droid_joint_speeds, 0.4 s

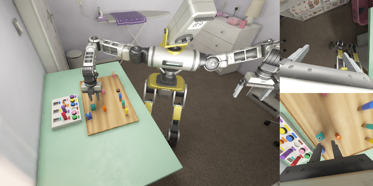R joints 80 108 -85 124 -90 84 2, 261 -452 109, 0 0 -100, -24 97 0, 32. L joints 20 110 5 120 120 -102 31, 282 372 297, 0 0 -100, 0 -100 0, 110. Torso joints 339. Base. Camera 892 -83 781, -74 -10 -67, -15 99 3

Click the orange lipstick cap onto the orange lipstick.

[-0.11, -0.11, -0.07, 0.32, -0.14, -0.14, 0.44, 0.68, 0.00, 0.00, 0.00, 0.00, 0.00, 0.00, 0.00, 0.00, 0.001, 0.000, 0.000, 0.000]
